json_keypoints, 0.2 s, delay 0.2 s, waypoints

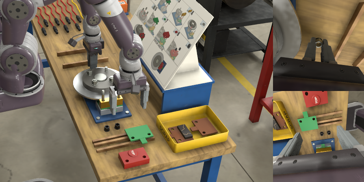R 375 -279 161, 0 0 -100, -100 4 0, 94. L 405 157 45, 1 0 -100, 0 100 0, 18. Base. Camera -112 -1325 1070, 35 72 -59, 91 -40 6
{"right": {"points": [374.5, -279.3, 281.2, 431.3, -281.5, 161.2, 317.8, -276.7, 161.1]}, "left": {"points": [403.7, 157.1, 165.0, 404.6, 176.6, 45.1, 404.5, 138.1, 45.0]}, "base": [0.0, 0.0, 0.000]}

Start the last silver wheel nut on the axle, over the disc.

{"right": {"points": [373.4, -280.0, 281.1, 431.1, -281.2, 161.5, 317.5, -276.6, 160.7]}, "left": {"points": [400.8, 149.3, 194.9, 397.7, 158.6, 74.8, 402.8, 139.2, 74.9]}, "base": [0.7, -0.4, 0.000]}
